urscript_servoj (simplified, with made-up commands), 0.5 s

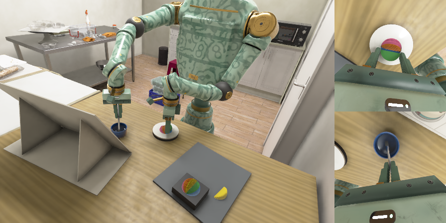R joints 86 3 -119 44 -97 80 -36, 565 -97 74, -3 -4 -100, 80 -60 0, 6. L joints 23 -8 -21 89 123 144 -88, 429 82 39, 1 1 -100, -81 -59 -1, 54. Torso joints 450. Base. Camera 967 501 554, -66 -53 -54, -66 75 7
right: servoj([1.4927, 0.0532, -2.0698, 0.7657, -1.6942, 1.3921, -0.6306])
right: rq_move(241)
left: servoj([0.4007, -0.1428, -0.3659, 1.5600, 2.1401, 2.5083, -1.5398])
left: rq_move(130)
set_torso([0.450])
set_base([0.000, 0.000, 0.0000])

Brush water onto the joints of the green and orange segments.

right: servoj([1.4921, 0.0520, -2.0698, 0.7630, -1.6938, 1.3928, -0.6323])
right: rq_move(255)
left: servoj([0.3895, -0.1607, -0.3430, 1.5355, 2.1567, 2.4507, -1.5195])
left: rq_move(93)
